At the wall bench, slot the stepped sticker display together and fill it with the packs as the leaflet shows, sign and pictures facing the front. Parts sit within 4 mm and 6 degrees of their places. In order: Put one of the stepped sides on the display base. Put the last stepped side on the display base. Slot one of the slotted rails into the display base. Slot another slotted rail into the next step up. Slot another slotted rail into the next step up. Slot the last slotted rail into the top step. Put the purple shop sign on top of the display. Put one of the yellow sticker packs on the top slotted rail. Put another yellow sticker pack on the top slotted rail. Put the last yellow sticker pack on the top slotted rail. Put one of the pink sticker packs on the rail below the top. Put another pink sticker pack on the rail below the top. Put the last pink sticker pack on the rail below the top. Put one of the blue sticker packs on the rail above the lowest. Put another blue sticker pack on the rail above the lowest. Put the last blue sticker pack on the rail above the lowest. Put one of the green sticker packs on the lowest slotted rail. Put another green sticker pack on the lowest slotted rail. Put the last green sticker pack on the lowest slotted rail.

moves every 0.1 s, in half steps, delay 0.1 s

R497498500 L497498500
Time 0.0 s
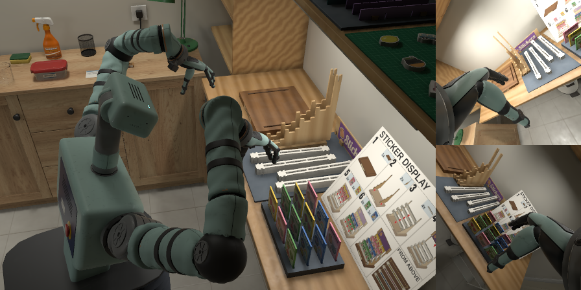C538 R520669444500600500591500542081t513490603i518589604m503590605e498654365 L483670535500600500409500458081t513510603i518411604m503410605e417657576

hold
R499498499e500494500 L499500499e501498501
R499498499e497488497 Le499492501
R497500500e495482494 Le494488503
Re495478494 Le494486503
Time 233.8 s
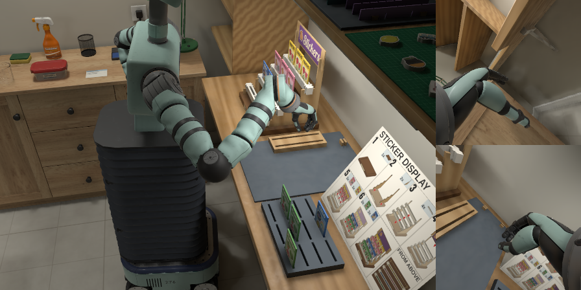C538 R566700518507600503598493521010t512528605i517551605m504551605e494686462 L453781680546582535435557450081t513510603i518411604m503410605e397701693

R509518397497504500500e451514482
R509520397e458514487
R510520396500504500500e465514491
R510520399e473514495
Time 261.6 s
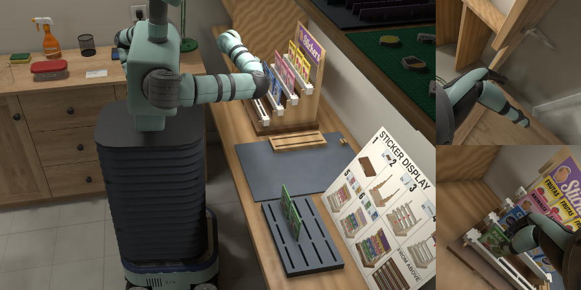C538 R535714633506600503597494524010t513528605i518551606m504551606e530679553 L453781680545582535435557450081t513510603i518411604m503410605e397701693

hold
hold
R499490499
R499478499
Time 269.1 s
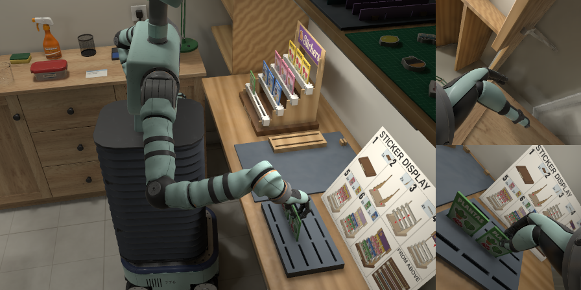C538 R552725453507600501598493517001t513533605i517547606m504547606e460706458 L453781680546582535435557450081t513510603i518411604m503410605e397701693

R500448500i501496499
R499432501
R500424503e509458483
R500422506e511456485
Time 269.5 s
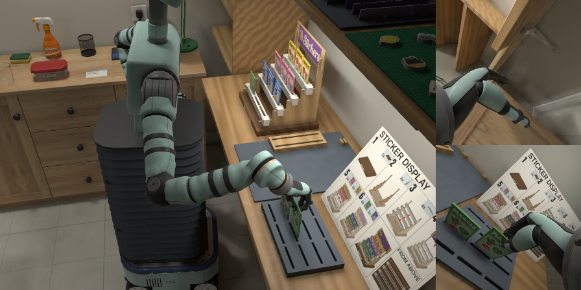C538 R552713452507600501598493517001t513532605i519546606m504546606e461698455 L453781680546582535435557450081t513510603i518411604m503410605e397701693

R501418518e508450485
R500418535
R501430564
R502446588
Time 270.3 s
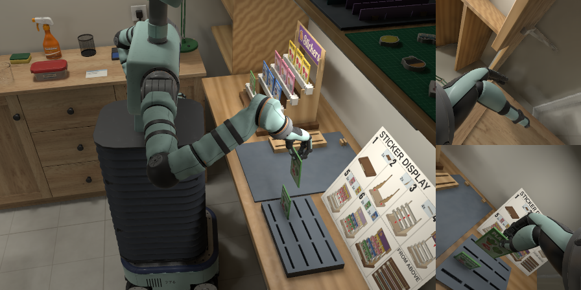C538 R553688480507600501598493518001t513532605i519546606m504546606e467676451 L453781680546582535435557450081t513510603i518411604m503410605e397701693

R502480609503498500500e531434504
R499480609e534426510
R498482607e539434513
R498486607e564476517
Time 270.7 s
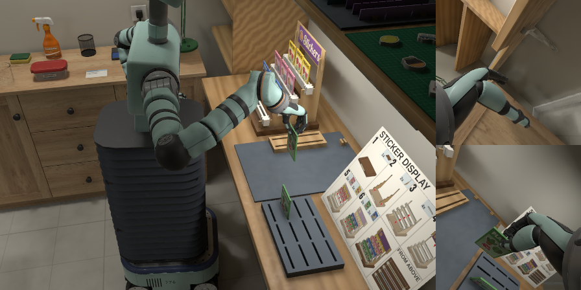C538 R553684503506600501598494518001t513532605i519546606m504546606e474660453 L453781680545582535435557450081t513510603i518411604m503410605e397701693

R499488609504496499500e591516522
R499490609e602526534
R497492609501496499500
R492494610
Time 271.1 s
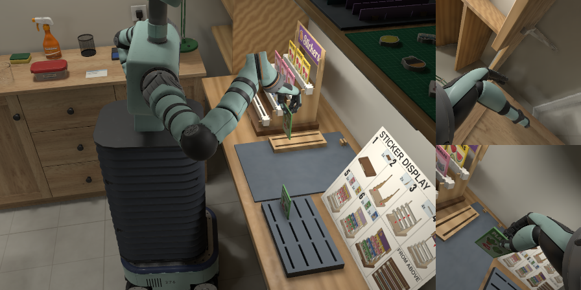C538 R552683524507600502598493519001t513532605i519546606m504546606e490663458 L453781680545582535435557450081t513510603i518411604m503410605e397701693

R491496611
R489500610
R488504606503498500500e581496577
R487508604503496500500e573496583
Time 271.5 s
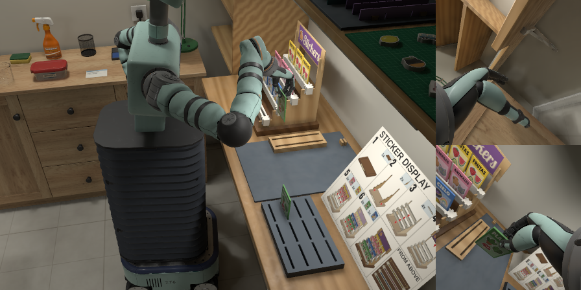C538 R551683551507600502598493521001t513532605i519546606m504546606e516662477 L453781680545582535435557450081t513510603i518411604m503410605e397701693

R485512603e565492589
R484514604e559492595
R481518604e551490597
R480522602e542496600
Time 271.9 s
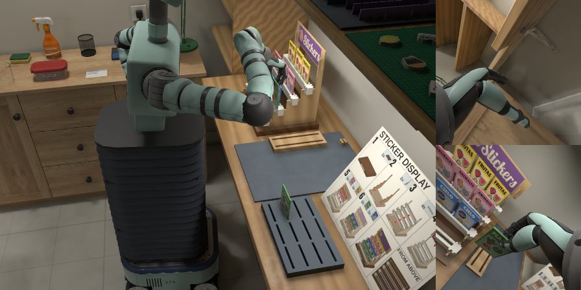C538 R548686572507600503597493522001t513532605i519546606m504546606e526660492 L453781680545582535435557450081t513510603i518411604m503410605e397701693

R479526598
R477530597
R476536595
R475540591e511524595
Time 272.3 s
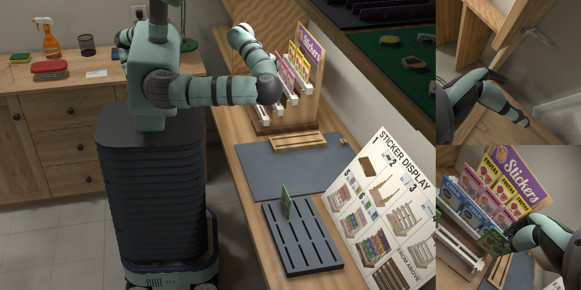C538 R543694597507600502597493522001t513532605i519546606m504546606e535659521 L453781680545582535435557450081t513510603i518411604m503410605e397701693

R477544578
R480546561
R489538535
R494530511
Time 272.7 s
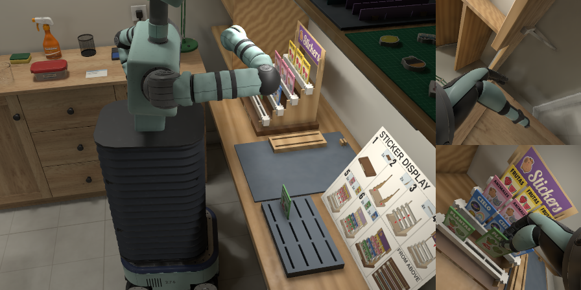C538 R539702612507600502597492522001t512532605i519546606m504546606e535663534 L453781680545582535435557450081t513510603i518411604m503410605e397701693

R496516498
hold
hold
hold
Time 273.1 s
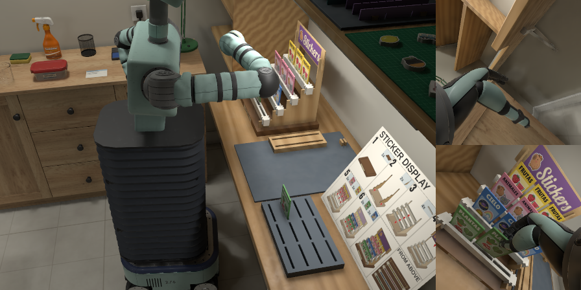C538 R538707614507600503597492522001t512532605i519546606m504546606e535667536 L453781680545582535435557450081t513510603i518411604m503410605e397701693

hold
hold
hold
R497498494
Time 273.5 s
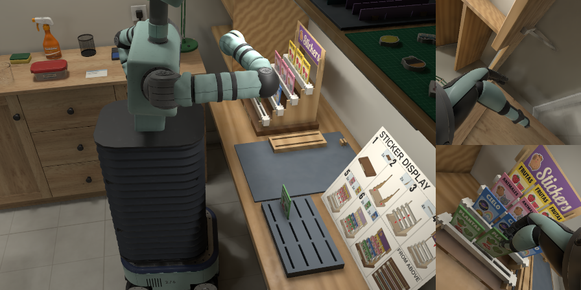C538 R538707614507600503597492522001t512532605i519546606m504546606e535667536 L453781680545582535435557450081t513510603i518411604m503410605e397701693

R496498493
hold
hold
R501498499500502503500
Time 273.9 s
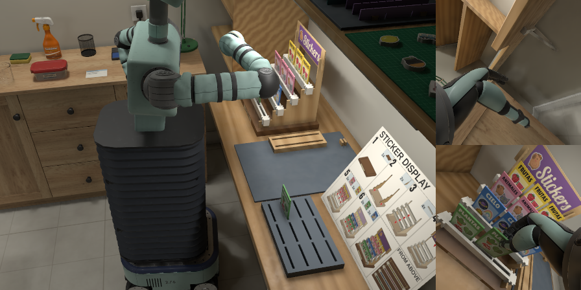C538 R538707613507600503597492522001t512532605i519546606m504546606e535667535 L453781680545582535435557450081t513510603i518411604m503410605e397701693

R501502499501504504500
R501504499501504504500
R501504499501504504500
R500510500501504504500
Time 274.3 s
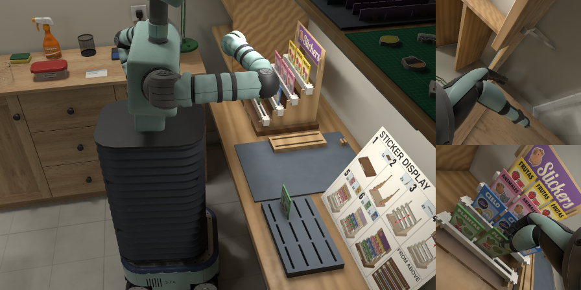C538 R539708613504600503598495520001t512532605i519546606m504546606e535667535 L453781680545582535435557450081t513510603i518411604m503410605e397701693

R499520499
R497524497e499526501
R497522497
R499512499
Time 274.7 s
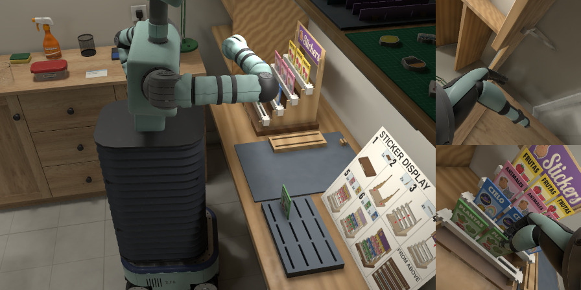C538 R539714614503600504598497518001t512532605i519546606m504546606e535672535 L453781680545582535435557450081t513510603i518411604m503410605e397701693

R499502499
hold
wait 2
Rt500501500i499500500m500500499
R497498497t500499500i500499500m500499500
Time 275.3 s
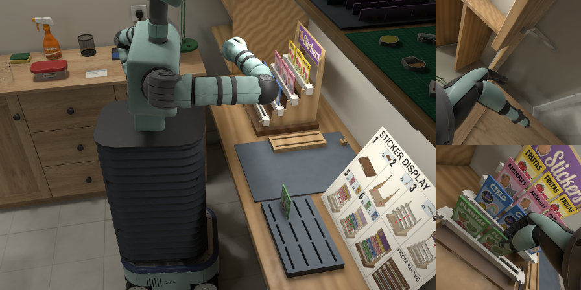C538 R539714614503600504598497518001t512532605i519546606m504546606e535672535 L453781680545582535435557450081t513510603i518411604m503410605e397701693

Ri500501500m500501500
Rt500499500i501502500m500502500
R497496497t500498500i500503500m500503500
R497494497t500497500i500503500m500503500
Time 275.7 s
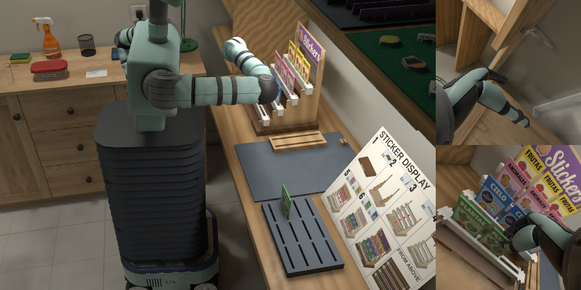C538 R539714613503600504598497518005t512530605i519548606m504548605e535672535 L453781680545582535435557450081t513510603i518411604m503410605e397701693

R499484499i500503500m500503500
R499470499i499502500
R500452492m500501500
R504442480
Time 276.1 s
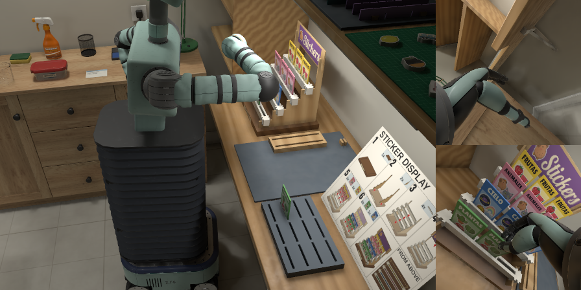C538 R539708613503600504598497518010t512528605i518550606m504550605e535668535 L453781680545582535435557450081t513510603i518411604m503410605e397701693

R513440452
R523444425t500501500e499476425
R530456405e494494405
R533468397e488504398
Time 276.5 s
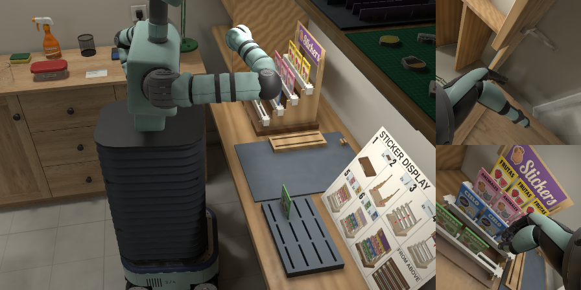C538 R543698601503600504598496518010t512528605i518550606m504550605e535662525 L453781680546582535435557450081t513510603i518411604m503410605e397701693

R533474397e479506397
R533476397e471506397
R532476395e463512401
R529478395e456514402
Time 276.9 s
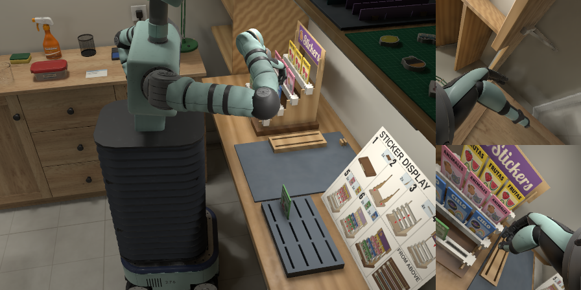C538 R551692576503600504598497518009t512529605i518550606m504550605e529665496 L453781680546582535435557450081t513510603i518411604m503410605e397701693

R527480394499500499500e449512409
R526482392e443514414
R525484394
R523486392499502499500
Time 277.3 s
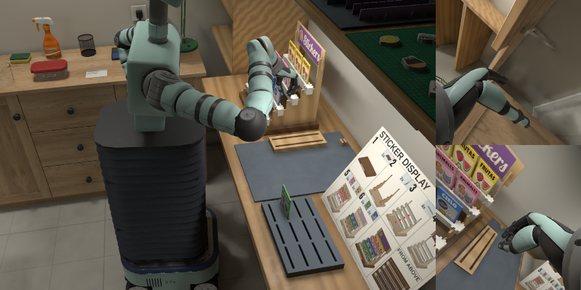C538 R557689555503600504598496519009t512529605i518550606m504550605e520667481 L453781680546582535435557450081t513510603i518411604m503410605e397701693

R520490392497502497500
R518492392
R515496392e425502447
R509502391499500499500e421502453
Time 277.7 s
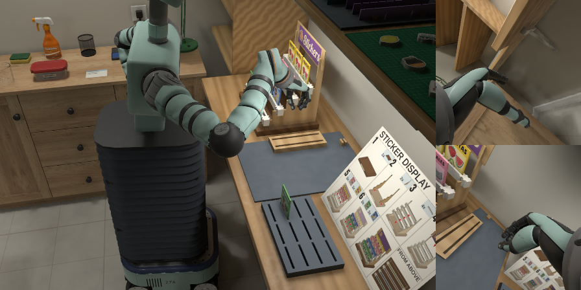C538 R562687528504600503598495518009t512529605i518550606m504550605e499668463 L453781680546582535435557450081t513510603i518411604m503410605e397701693

R505508393e417492457
R501514394497502497500e419488465
R495520394e415480469
R488530395
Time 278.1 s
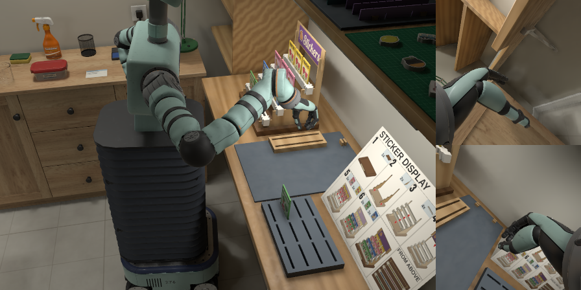C538 R563691504506600503598493518009t512529605i518550606m504550605e481665454 L453781680546582535435557450081t513510603i518411604m503410605e397701693

R479538403e420476484
R471546412497500500500e430520486
R463558418497500500500
R457566423
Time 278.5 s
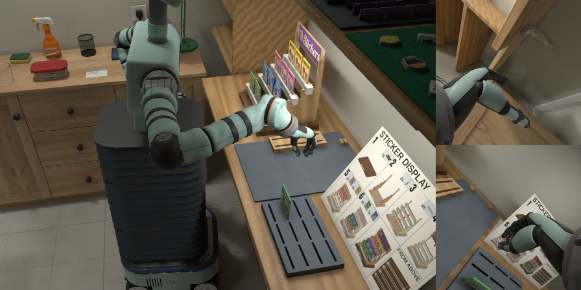C538 R558699486507600502598493518009t512529605i518550606m504550605e468665451 L453781680546582535435557450081t513510603i518411604m503410605e397701693

R455568436
R457566453499502501500
R471554475
R489536494
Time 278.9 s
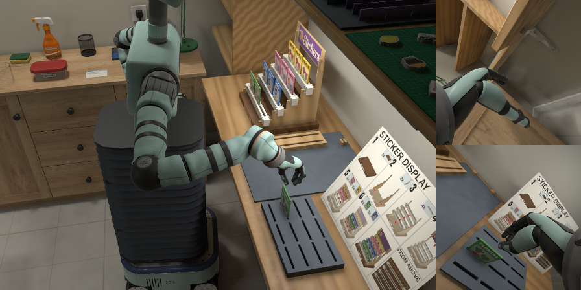C538 R549715473508600502598492518009t512529605i518550606m504550605e453684451 L453781680546582535435557450081t513510603i518411604m503410605e397701693

R499518501
hold
hold
hold
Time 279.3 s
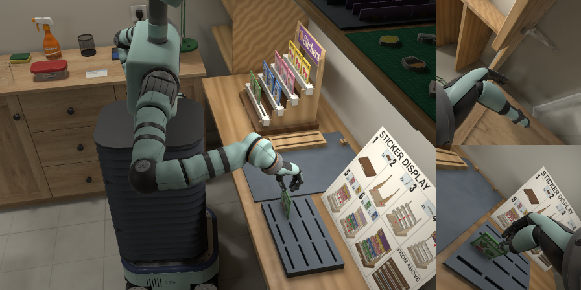C538 R549718473507600502598493517009t512529605i518550606m504550605e453685451 L453781680546582535435557450081t513510603i518411604m503410605e397701693

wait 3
R501498504
R503498506
hold
hold
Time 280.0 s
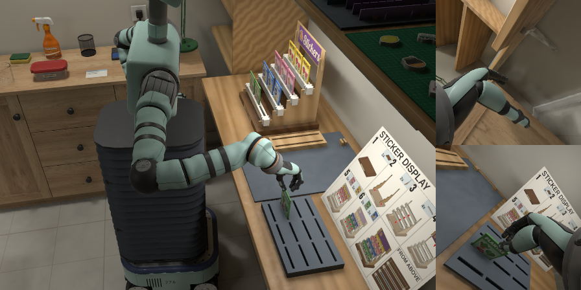C538 R549718473507600502598493517009t512529605i518550606m504550605e453685451 L453781680546582535435557450081t513510603i518411604m503410605e397701693

hold
Re504536507
Re511576517
Re519588526
Re523588534
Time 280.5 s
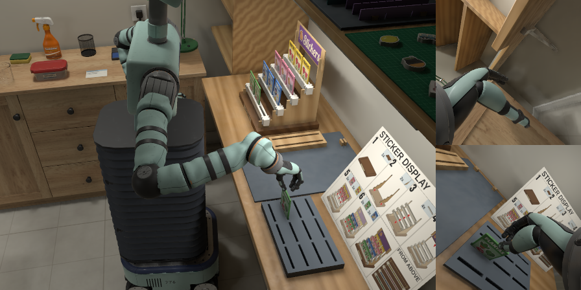C538 R549718473507600502598493518009t512529605i518550606m504550605e454693453 L453781680546582535435557450081t513510603i518411604m503410605e397701693

Re529582538
Re531570540
hold
hold
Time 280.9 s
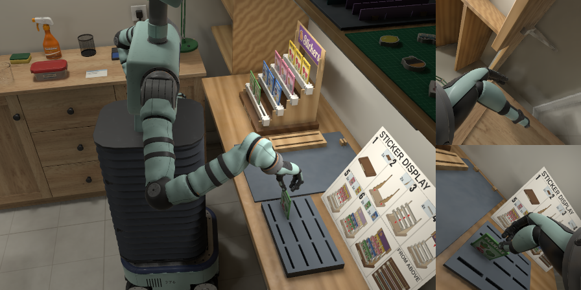C538 R549718473507600502598493517009t512529605i518550606m504550605e460711461 L453781680546582535435557450081t513510603i518411604m503410605e397701693

hold
hold
R497510500t500497500i500503500m500503500
R497524500e495522513
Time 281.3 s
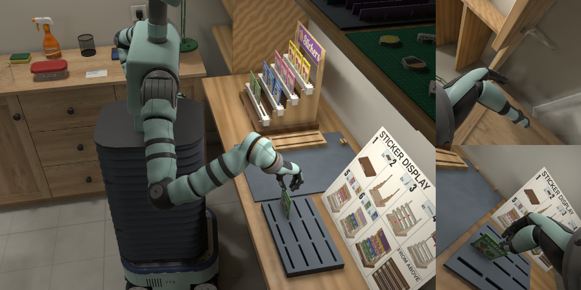C538 R549718473507600502598493517009t512529605i518550606m504551605e461711462 L453781680546582535435557450081t513510603i518411604m503410605e397701693

R499530499497500500500e495526515
R500528500e495522515
R500516503500500500500
hold
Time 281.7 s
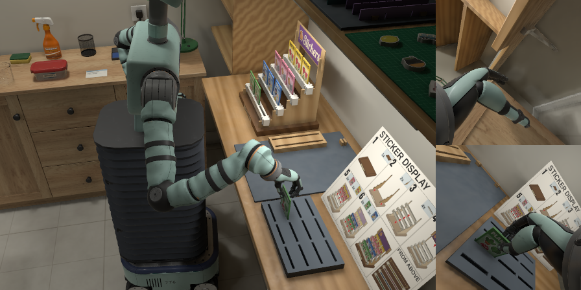C538 R549725473507600501598493517015t512526605i518553606m504553605e459717465 L453781680546582535435557450081t513510603i518411604m503410605e397701693

hold
R500496500
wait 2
Rt500505499i501498500m500498500
hold
Ri500498500m500498500
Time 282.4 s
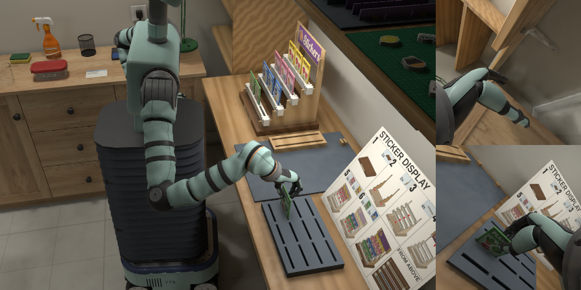C538 R549725473507600501598493517012t512528605i518552606m504552606e459717465 L453781680546582535435557450081t513510603i518411604m503410605e397701693

Rt501504500i500498500m500498500
Rt501504500i500498500m500497500
Rt501504500i500498500
Ri500498500m500497500
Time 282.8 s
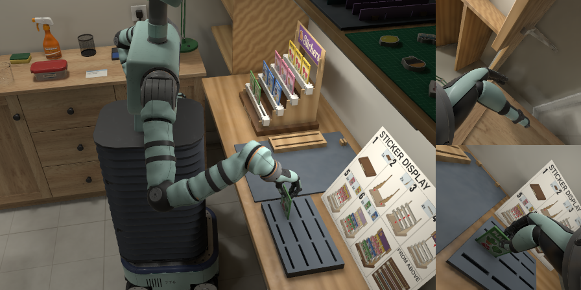C538 R549725473507600501598493517004t513533604i518550606m504549606e459717465 L453781680546582535435557450081t513510603i518411604m503410605e397701693

Ri500498500m500497500
Rt500501499i499498500
Ri499497500m499497500
Rt499500499i500497499m499497499
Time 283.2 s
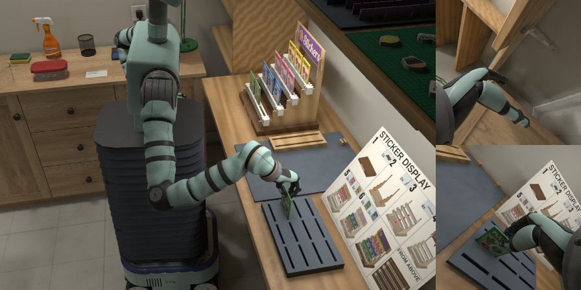C538 R549725473507600501598493517002t513533604i518548606m504548606e459716465 L453781680546582535435557450081t513510603i518411604m503410605e397701693

Rt499502499m500496499
R500496500t499505499m501496498
R499484501i500498499m501496498
R500470503
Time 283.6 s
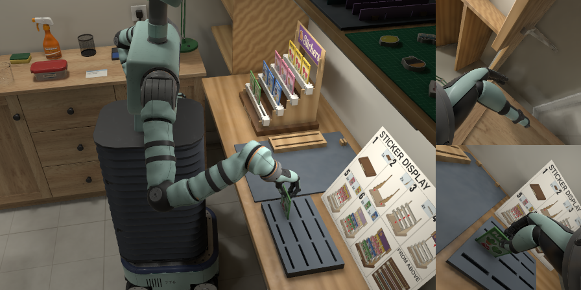C538 R548724473507600501598493518001t512533604i518546605m503546606e459716464 L453781680546582535435557450081t513510603i518411604m503410605e397701693

R502452511
R506438524
R512440551e533460480
R521446579e547460484
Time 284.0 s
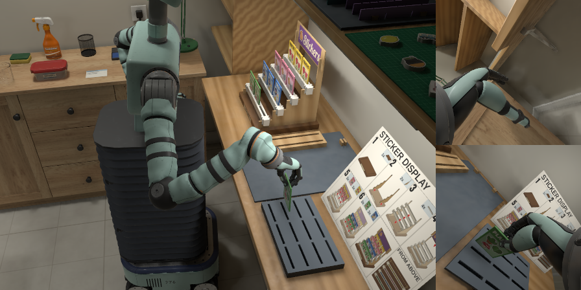C538 R550713479507600501598493517001t512533605i518547605m504545605e464708460 L453781680546582535435557450081t513510603i518411604m503410605e397701693

R523454593e556456487
R521460597e558456493
R518462600e564456499
R515466603e571456506
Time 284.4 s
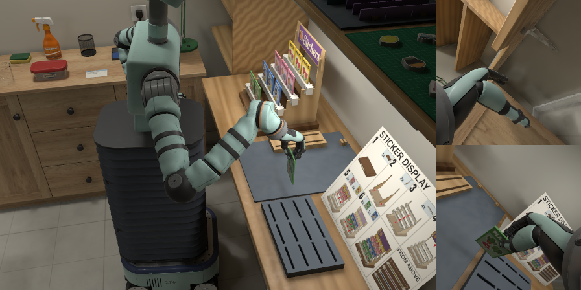C538 R554705497507600500598494517001t512533605i518547605m504545605e473700458 L453781680545582535435557450081t513510603i518411604m503410605e397701693

R511470604e574460513
R508472604e580466522
R507476605503498500500e582472531
R502478606503496500500e582478539
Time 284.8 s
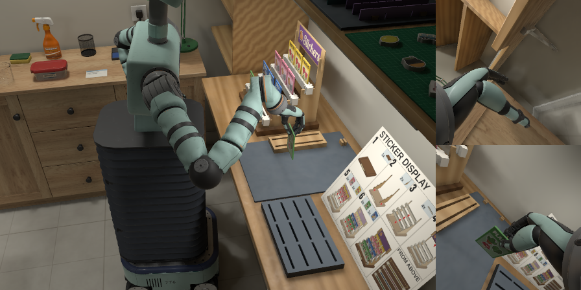C538 R557699520507600500598494517001t512533605i518547605m504545605e490690461 L453781680545582535435557450081t513510603i518411604m503410605e397701693

R498482607e581482550
R494486609503496500500e580486557
R488490608504494499500e575486564
R484496607e571488568
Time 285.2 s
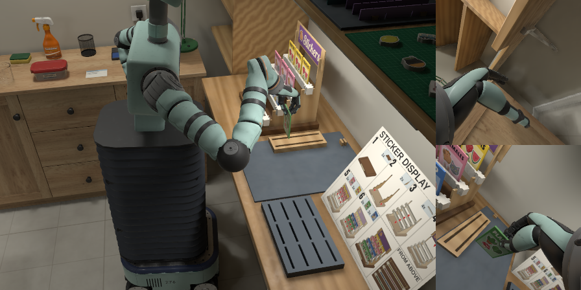C538 R556696546507600501598493520001t512533605i518547605m504545605e512685475 L453781680545582535435557450081t513510603i518411604m503410605e397701693

R481498604501496499500e566486575
R478502604e560486581
R474508602503498500500e553488584
R470510601503498500500e546488586
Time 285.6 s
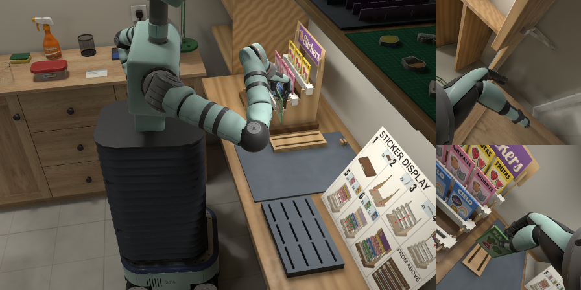C538 R552697567507600502597493521001t512533605i518547605m504545605e523682488 L453781680545582535435557450081t513510603i518411604m503410605e397701693

R467514598e538488589
R465518595e531490591
R468522581e522500580
R472524561
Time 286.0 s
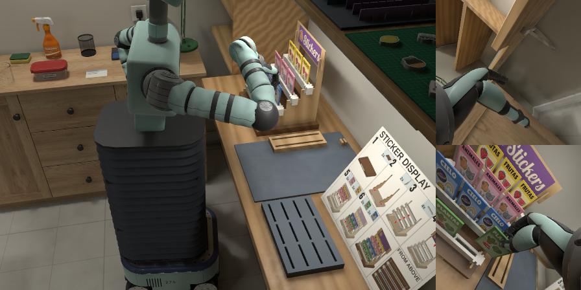C538 R544702590507600502597493522001t512533605i518547605m504545605e533679513 L453781680545582535435557450081t513510603i518411604m503410605e397701693

R483526532
R492522510
R496512498
hold
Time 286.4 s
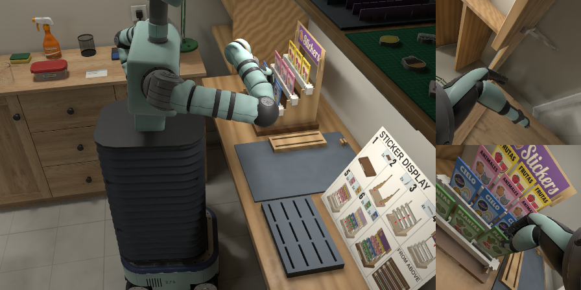C538 R542707595507600503597493522001t512533605i518547605m504545605e533682517 L453781680545582535435557450081t513510603i518411604m503410605e397701693

hold
hold
hold
hold
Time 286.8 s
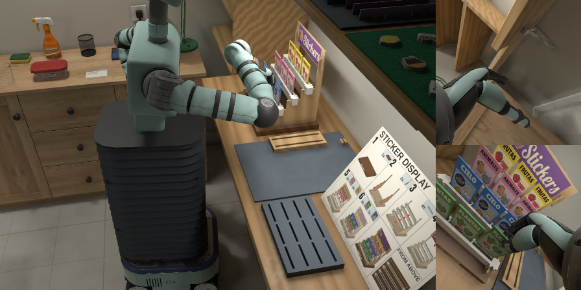C538 R542707595507600503597493522001t512533605i518547605m504545605e533682517 L453781680545582535435557450081t513510603i518411604m503410605e397701693

hold
hold
R499496496
R497496494
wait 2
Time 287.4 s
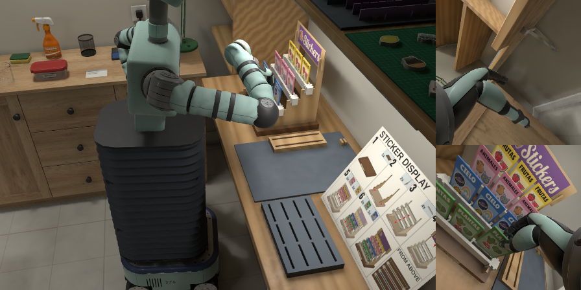C538 R542707594507600503597493522001t512533605i518547605m504545605e533682516 L453781680545582535435557450081t513510603i518411604m503410605e397701693

hold
R499498499500498503500
R499500499498496504500
R499500499498494504500
R496500498498496504500
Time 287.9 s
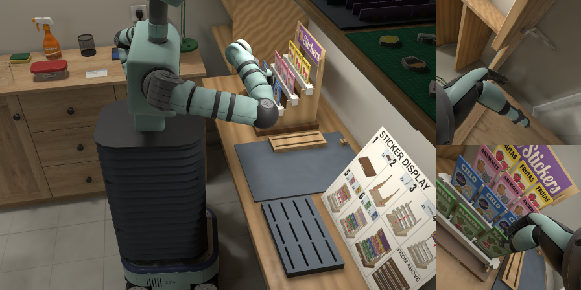C538 R542708594505600502597494524001t512533605i518547605m504545605e533682516 L453781680545582535435557450081t513510603i518411604m503410605e397701693

R496502498498498504500
R499504499
R499510499
R499518499
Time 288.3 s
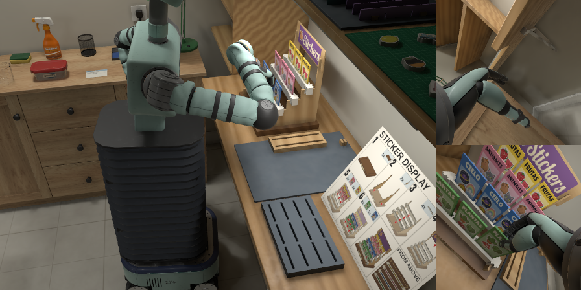C538 R542709594502600501597497526001t512533605i518547605m504545605e533684516 L453781680545582535435557450081t513510603i518411604m503410605e397701693

R497522497e493530498
R497522497
R499512499
hold
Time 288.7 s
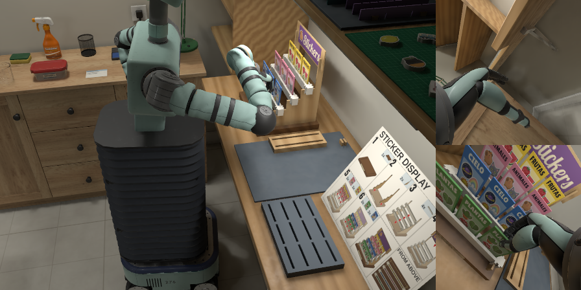C538 R542714594502600501597497526001t512533605i518547605m504545605e532689516 L453781680545582535435557450081t513510603i518411604m503410605e397701693

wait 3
Rt500501500i500499500m500501500
R500498497t499500500i500499500m500499500
Rt500499500i500501500m500501500
Rt500498500i500502500m500502500
Rt500498500i500503500m500503500
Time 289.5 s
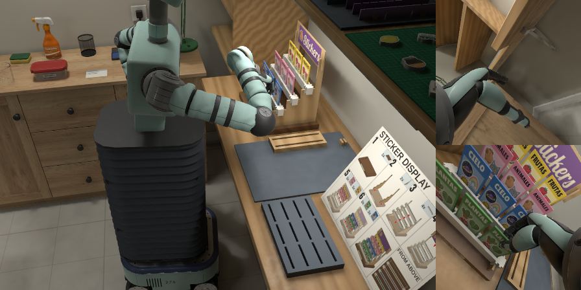C538 R542715594502600501597497526003t512531605i518548605m504547605e531689516 L453781680545582535435557450081t513510603i518411604m503410605e397701693

Rt500497500i500503500m500503500
Rm500503500
hold
hold
